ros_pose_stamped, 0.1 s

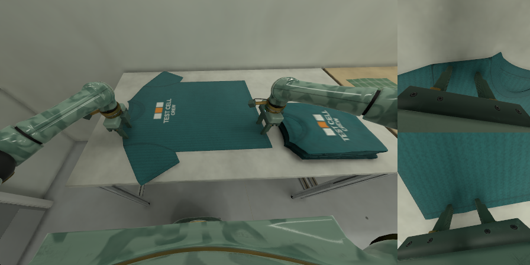R 507 -315 15, 0 0 -100, 100 0 0, 52. L 515 305 15, 1 0 -100, 100 0 1, 52. Base. Head -3 54. Camera 141 -4 504, 58 -3 -81, -5 -100 0
right_pose: {position: {x: 0.5069, y: -0.3154, z: 0.0146}, orientation: {x: -0.707, y: -0.707, z: 0.003, w: 0.000}}
right_gripper: {position: 0.0518}
left_pose: {position: {x: 0.5151, y: 0.3051, z: 0.0146}, orientation: {x: 0.706, y: 0.708, z: 0.004, w: 0.003}}
left_gripper: {position: 0.0520}
base: {forward: 0.0000, left: 0.0000, turn_left: 0.000}
head: {pan: -0.051, tilt: 0.951}

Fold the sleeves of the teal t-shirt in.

right_pose: {position: {x: 0.5073, y: -0.3162, z: 0.0125}, orientation: {x: -0.707, y: -0.707, z: 0.004, w: 0.001}}
right_gripper: {position: 0.0520}
left_pose: {position: {x: 0.5154, y: 0.3051, z: 0.0130}, orientation: {x: 0.706, y: 0.708, z: 0.004, w: 0.003}}
base: {forward: -0.0001, left: -0.0002, turn_left: 0.000}
